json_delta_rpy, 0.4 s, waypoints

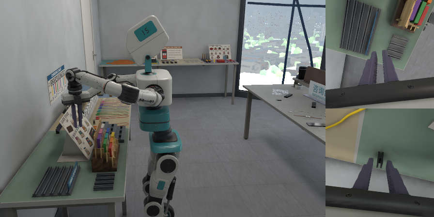R 737 -318 39, 60 12 -79, -20 98 0, 33. L 451 370 322, 1 -1 -100, -91 -42 -1, 14. Base. Camera 157 1817 864, -9 -95 -31, -100 10 0

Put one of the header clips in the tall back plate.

{"right": {"position": {"x": 0.2, "y": -0.1, "z": -12.9}, "rotation": {"roll": 0.0, "pitch": -0.1, "yaw": -0.1}}, "left": {"position": {"x": -0.2, "y": -0.1, "z": 0.1}}}
